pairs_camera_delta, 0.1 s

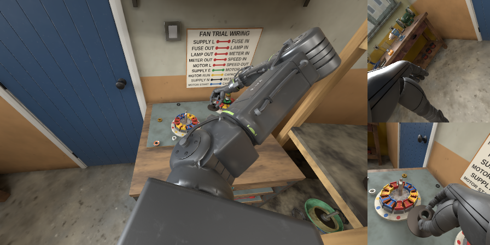R 162 -97 680, -28 86 42, -70 -48 52, 11, tips 13 23 104, 13 55 105, 6 38 53, -8 35 47, -18 35 43. L -506 398 71, 0 73 68, 97 18 -19, 81, tips 13 10 103, 18 -89 104, 3 -90 105, -11 -90 102, -24 -88 86. Base. Head -75 43. Camera 1406, 0 -73 -68

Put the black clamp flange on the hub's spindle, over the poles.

R: position x=-73 y=-4 z=-13 rotation rx=-0.1 ry=-7.2 rz=-6.2 grip=-11 thumb thumb_x=+0 thumb_y=+7 thumb_z=-1 index index_x=+1 index_y=-7 index_z=-2 middle middle_x=+0 middle_y=+0 middle_z=+0 ring ring_x=+0 ring_y=+0 ring_z=+0 little little_x=+0 little_y=+0 little_z=+0 | L: position x=+0 y=+0 z=+0 rotation rx=+0.1 ry=+0.0 rz=+0.0 | base forward=+0 left=+0 turn_left=+0.0 | head pan=+0.1 tilt=+0.0
